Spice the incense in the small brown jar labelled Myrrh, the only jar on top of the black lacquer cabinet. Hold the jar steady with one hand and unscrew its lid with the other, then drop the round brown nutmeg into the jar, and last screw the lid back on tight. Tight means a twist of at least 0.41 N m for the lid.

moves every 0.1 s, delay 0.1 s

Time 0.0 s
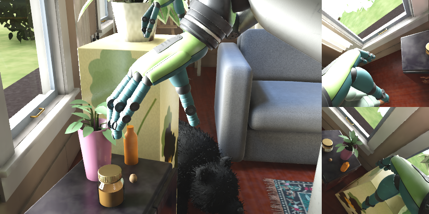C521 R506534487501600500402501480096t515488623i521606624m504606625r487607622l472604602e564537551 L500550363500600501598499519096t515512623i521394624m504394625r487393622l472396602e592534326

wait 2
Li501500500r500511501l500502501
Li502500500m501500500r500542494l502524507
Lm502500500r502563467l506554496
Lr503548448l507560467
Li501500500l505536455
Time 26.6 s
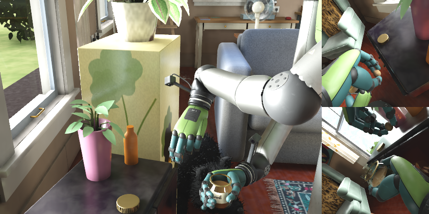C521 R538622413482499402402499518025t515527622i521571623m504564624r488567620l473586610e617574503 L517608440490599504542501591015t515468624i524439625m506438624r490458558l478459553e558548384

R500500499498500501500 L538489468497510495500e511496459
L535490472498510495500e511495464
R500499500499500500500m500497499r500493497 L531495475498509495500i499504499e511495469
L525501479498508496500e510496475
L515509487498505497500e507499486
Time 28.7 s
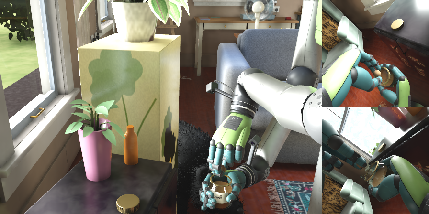C521 R538622413482495402402499518025t515527622i521571623m504564624r487566619l473586610e615574502 L540606423501600500561500579016t515470624i524439625m506438625r490458558l479459552e566546359

L497498499t500502500i500497500m500497500
L484495497500503500500t500506500i500493500m500494500r500500501l500500501
L470493493500506500500t500511500i500488500m500489500r500500503l500502503
L457497490500508500500t500515500i500484500m500484500r500500504l501503503e487481491
L448501489500509500500t500517500i500483500m500482501r500502506l501502503e486480492
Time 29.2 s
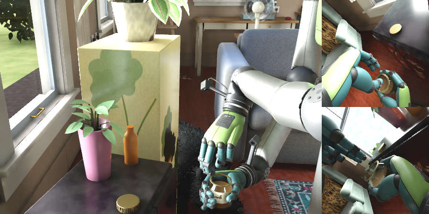C521 R538622413482495402402499518025t515527622i521571623m504564624r487566619l473586610e615574502 L533604422501600500565500576031t515476624i524430625m506430625r490458559l478460554e564543358

L445503488500510500500t500513500i500487500m500487501r500502504e488482494
L445503487500511501500m500493500r500501503l500500502e489484496
L446503488501511501500r500500502e490485498
L448503488501510500500e490488501
L451503489500509500500l500499501e491490504
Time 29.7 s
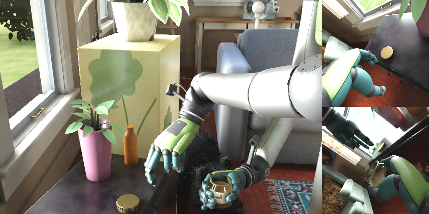C521 R538622413482495402402499518025t515527622i521571623m504564624r487566619l473586610e615574502 L504606415500600500578500563067t515494624i524412625m506412625r490460565l479462558e557534356

L458504491500508501500e492493506
L467507493500507501500l500499501
L478511495500506501500l500500501
L489508498500504501500
hold
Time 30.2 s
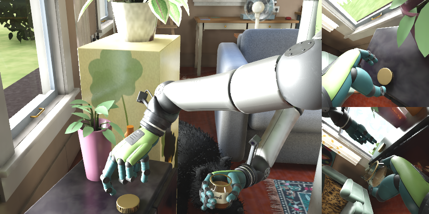C521 R538622413482495402402499518025t515527622i521571623m504564624r487566619l473586610e615574502 L483610411500600500586500551068t515495624i524412625m506412625r490459566l478461559e553531359

hold
hold
Rt505531490m501496499r500494498
L502507500
L505519499
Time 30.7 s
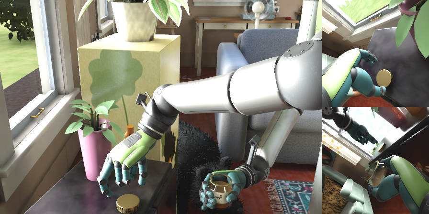C521 R538622413482495402402499518025t515527622i521571623m504563624r487566619l473586610e615574502 L482610411500600500587500550068t515495624i524412625m506412625r490459566l478461559e553531359

L506525498
L504523499
L501516499
L500507500
hold
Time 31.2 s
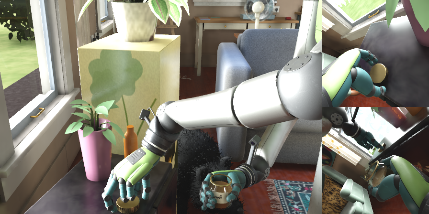C521 R538622413482495402402499518025t516527622i521571623m505563624r487566619l473586610e615574502 L484621410500600500587500550068t515495624i524412625m506412625r490459566l478461559e555536362

hold
L500500500t500496500i500503500m500503500
Lt500494500i500505500m500505500
Li500505500m500505500
Lt500495500i500505500m500505500
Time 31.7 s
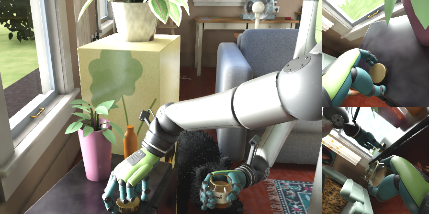C521 R538622413482495402402499518025t516527622i521571623m505563624r487566619l473586610e615574502 L484621410500600500587500550062t515491624i524415625m506414625r490459566l478461559e556536362

Lt500496500i500505500m500505500
Lt500496500i500505500m500505500
Lt500496500i500505500m500505500
Lt500501500i499500500m500505500
Lt500499500i500501500m500501500
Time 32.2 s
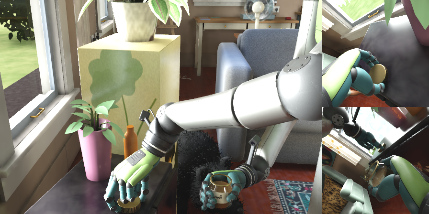C521 R538622413482495402402499518025t516527622i521571623m505563624r487566619l473586610e615574502 L484621410500600500587500550050t515486624i524421625m506422625r490459566l478461559e556536362

Lt501482497i499509499m500507498r500500499l501499499
Lt503464491i499518497m499514496r500500497l501499498
Lt505454484i498523495m499521493l501500497
L500497500i498524494r500500497l501500497e497496499
L500482500500496500500t505455483i497526493m500523492r500500497e495491496
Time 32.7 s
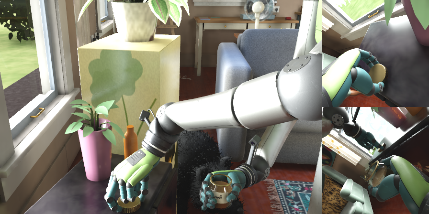C521 R538622413482495402402499518025t516527622i521571623m505563624r487566619l473586610e615574502 L484621410500600500587500550045t515483624i524422625m506424625r490459564l479461557e556536362

L503467501500490500500r500500497l500500498e495489493
L518464505501485500500t505455483r500500497l500500498e499493493
L536471509500481499500e503499494
L547483511500480499500r500499497l500499498e506508499
L552494513500481500500e509514503
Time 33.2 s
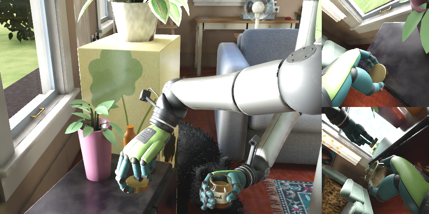C521 R538622413482495402402499518025t516527622i521571623m505563624r487566619l473586610e615574502 L492607412500600500575500567045t514483624i524423625m506424625r490460559l479461554e555533359

L554500513500482500500e510518506
L555500514500482499500r499499498l500499499e512520508
L553500513500482499500e513521510
L548500511500484499500e511518510
L542500511500486499500e498503509
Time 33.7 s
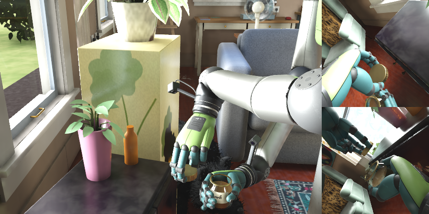C521 R538622413483495402402499518025t516527622i521571623m505563624r487566619l473586610e615574502 L521605418500600501547500588045t514483624i524423625m506424625r490458556l478459551e561542361

L537500510500487500500e483486510
L529500507500490500500e480482509
L524500505500492499500e485486509
L514500503500495499500e492493506
L505500502e497498503
